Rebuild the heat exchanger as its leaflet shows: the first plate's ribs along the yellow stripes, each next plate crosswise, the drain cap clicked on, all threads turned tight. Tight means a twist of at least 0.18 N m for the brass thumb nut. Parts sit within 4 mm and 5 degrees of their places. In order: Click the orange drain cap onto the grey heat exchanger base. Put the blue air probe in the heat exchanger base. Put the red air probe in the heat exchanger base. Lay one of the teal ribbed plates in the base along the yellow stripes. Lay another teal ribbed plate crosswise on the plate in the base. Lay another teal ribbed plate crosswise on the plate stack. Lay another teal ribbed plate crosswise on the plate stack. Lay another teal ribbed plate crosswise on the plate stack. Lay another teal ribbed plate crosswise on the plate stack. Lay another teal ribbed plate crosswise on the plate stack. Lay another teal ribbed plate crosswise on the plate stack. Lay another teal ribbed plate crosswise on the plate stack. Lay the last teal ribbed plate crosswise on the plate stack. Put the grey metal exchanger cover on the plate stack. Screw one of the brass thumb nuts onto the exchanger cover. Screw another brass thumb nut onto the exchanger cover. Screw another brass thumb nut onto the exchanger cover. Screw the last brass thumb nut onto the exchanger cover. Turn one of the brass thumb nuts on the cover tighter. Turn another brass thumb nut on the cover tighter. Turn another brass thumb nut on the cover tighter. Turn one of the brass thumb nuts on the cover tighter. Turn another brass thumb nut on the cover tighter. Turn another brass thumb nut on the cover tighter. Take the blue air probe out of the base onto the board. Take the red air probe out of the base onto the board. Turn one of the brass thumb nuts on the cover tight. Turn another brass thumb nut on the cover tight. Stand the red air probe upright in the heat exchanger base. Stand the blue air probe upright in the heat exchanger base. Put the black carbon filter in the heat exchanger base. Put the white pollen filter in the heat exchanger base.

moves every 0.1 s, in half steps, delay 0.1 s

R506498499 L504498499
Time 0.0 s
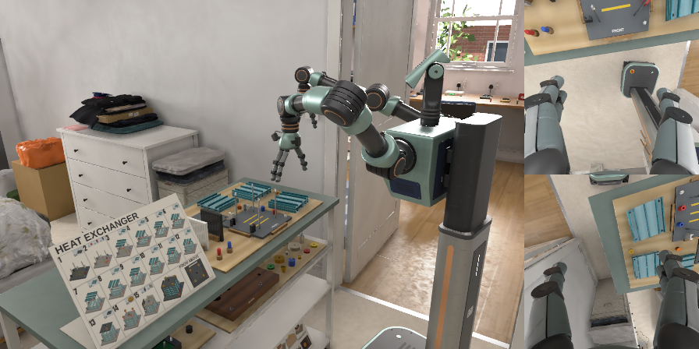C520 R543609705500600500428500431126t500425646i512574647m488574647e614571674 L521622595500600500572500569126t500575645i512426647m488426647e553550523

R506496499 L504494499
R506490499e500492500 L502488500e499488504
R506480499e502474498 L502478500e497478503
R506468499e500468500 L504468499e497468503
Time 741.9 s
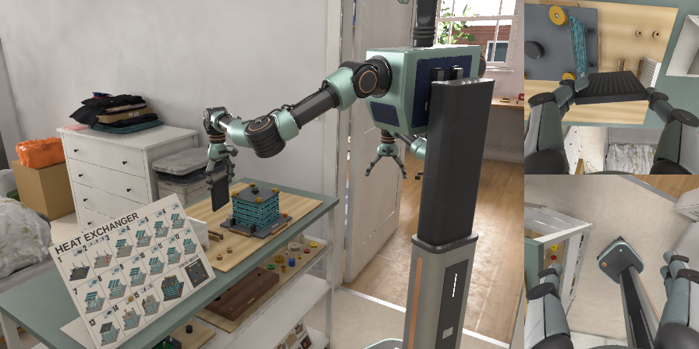C520 R631659683500600499598500478126t500420643i512578644m488579644e665619613 L458631604501600500438500421087t500556646i512460647m488445646e501574537

L525478508500562500500
L527478508500562500500t500492501i500499500m500512501
L527478508500562500500
L527478508500564500500t500493500i500498500
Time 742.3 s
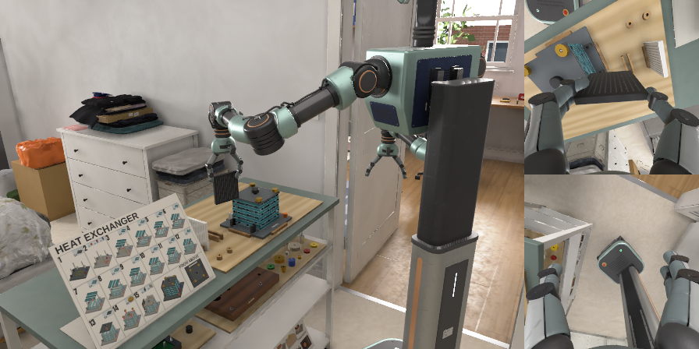C520 R631659683500600499598500478126t500420643i512578644m488579644e665619613 L463627606500600499409500458087t500556646i512460647m488444646e500572536

L527480508500562500500
L527480508500562500500
L529482508500562498500m500514501
L531490509500562498500
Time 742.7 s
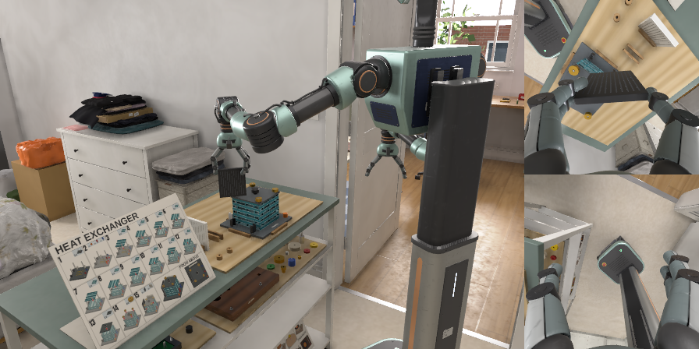C520 R631659683500600499598500478126t500420643i512578644m488579644e665619613 L468623608500600499400500504088t500556645i512459647m488444646e499570535

L533500509500564500500
L527514506500564500500
L518526504500564500500
L508552502502550500500t500491501i500501500
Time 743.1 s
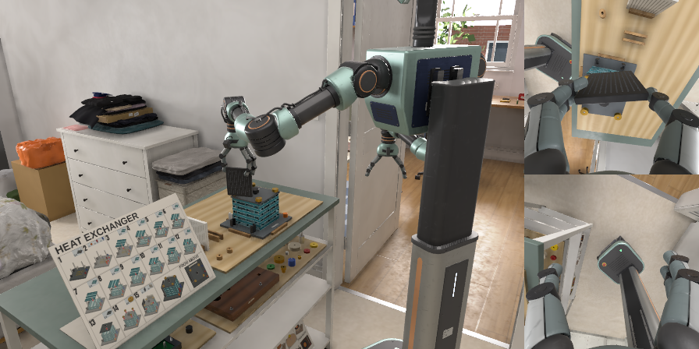C520 R631659683500600499598500478126t500420643i512578644m488579644e665619613 L474625610500600499413501550088t500557645i512459647m488445647e500573536

L504586499502528500500
L504596499
L504584499500502500500m500513500
L502554498
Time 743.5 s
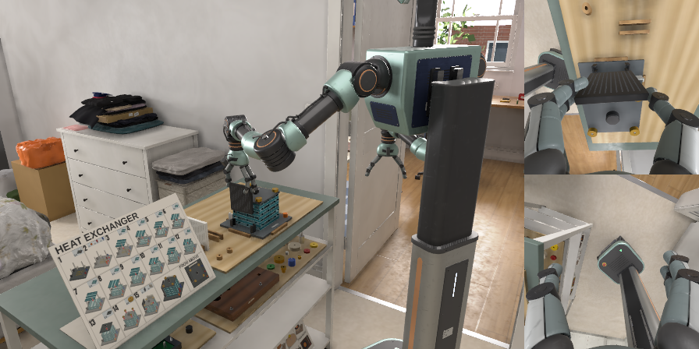C520 R631659683500600499598500478126t500420643i512578644m488579644e665619613 L474643610501600500424500565087t500557645i512459647m488445646e507585538

L502522498
L502502498
hold
Lt500493501i500499500m500512501
hold
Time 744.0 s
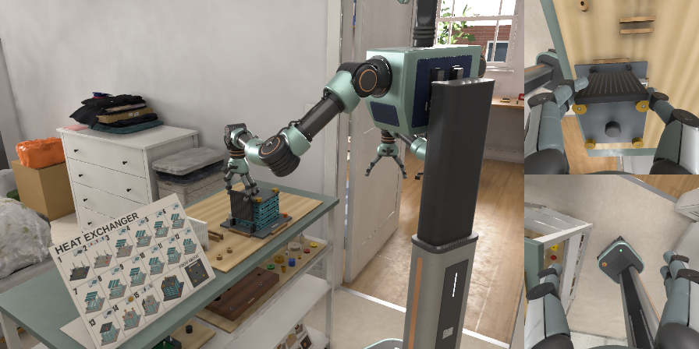C520 R631659683500600499598500478126t500420643i512578644m488579644e665619613 L474648610500600500424500565088t500557645i512459647m488445646e510590539

Lm500511501
Lm500513501
L502494498
Lt500491501i500501500
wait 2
L502498498500502502500m500514501
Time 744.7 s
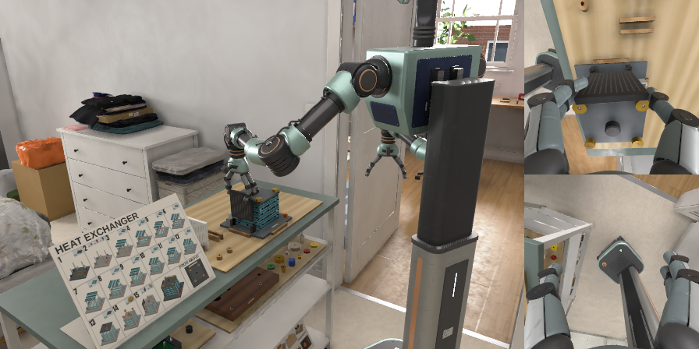C520 R631659683500600499598500478126t500420643i512578644m488579644e665619613 L474648610500600500424500565088t500557645i512459647m488445646e510589539

L503500497
L505504495500502502500
L505506497
L502508498
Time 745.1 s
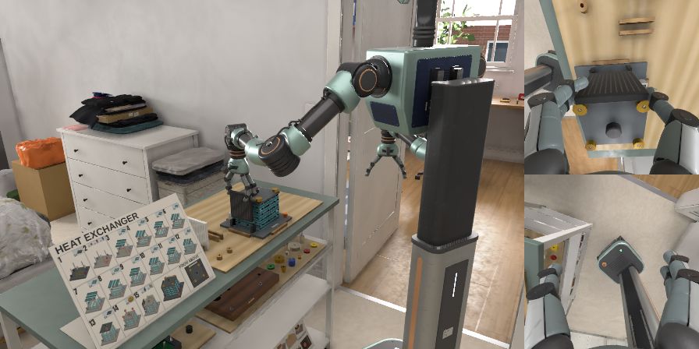C520 R631659683500600499598500478126t500420643i512578644m488579644e665619613 L474648610499600500425500566087t500557646i512460647m488445646e510589539

L502508498
L502508498
L502510498
L504508499
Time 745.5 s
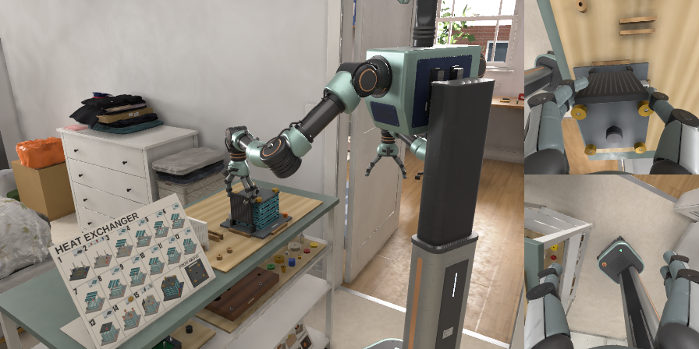C520 R631659683500600499598500478126t500420643i512578644m488579644e665619613 L474651610499600500425500566087t500557646i512460647m488445646e511591539

L504508499
L502496498
hold
Lm500513501
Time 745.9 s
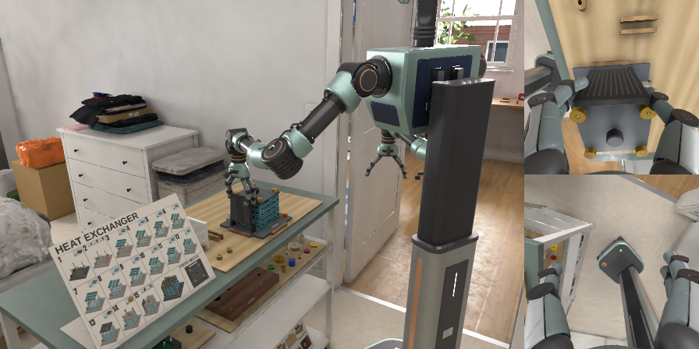C520 R631659683500600499598500478126t500420643i512578644m488579644e665619613 L474652610499600500425500566087t500557646i512460647m488445646e512592539

hold
hold
hold
L502484498
L502472498m500514500
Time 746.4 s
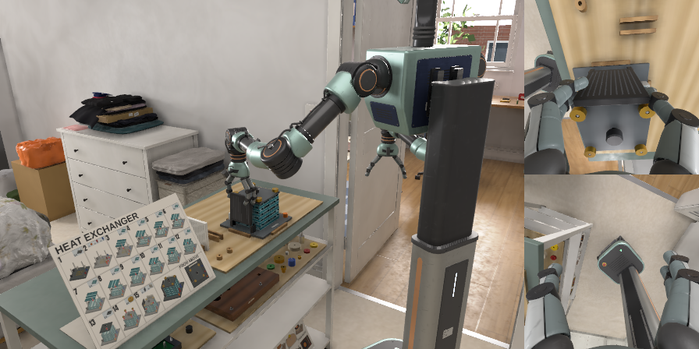C520 R631659683500600499598500478126t500420643i512578644m488579644e665619613 L474652610499600500425500566087t500556646i512460647m488444646e512591539

L502478498
hold
L504496499
hold
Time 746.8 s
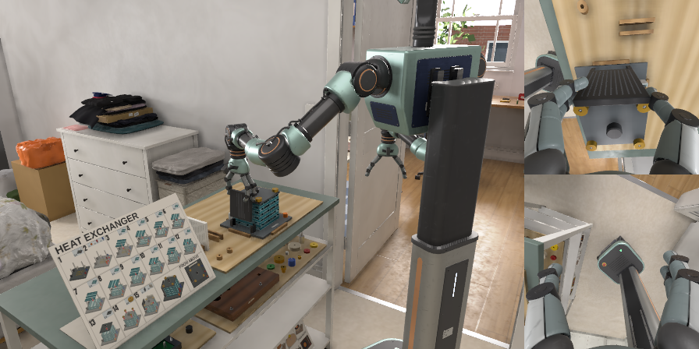C520 R631659683500600499598500478126t500420643i512578644m488579644e665619613 L474648609499600500425500566087t500557646i512460647m488445646e510589538

L502496498m500512501
L503498497500502500500
L503498497500502498500
L503498497
L501498496500500498500t500492501m500514501
